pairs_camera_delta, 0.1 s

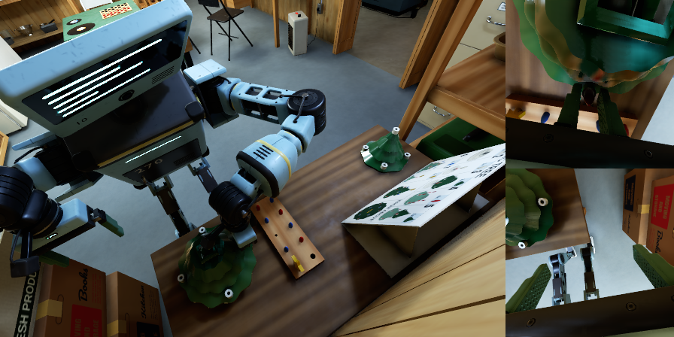R -352 168 504, 13 61 78, -85 47 -22, 110. L -26 201 655, 10 62 78, -47 -66 59, 22. Base. Camera 727, -13 -61 -78

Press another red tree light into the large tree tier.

R: position x=+0 y=+0 z=+0 | L: position x=+0 y=-1 z=-1 rotation rx=-0.1 ry=+0.0 rz=+0.1 grip=+5 | base forward=+0 left=+0 turn_left=+0.0
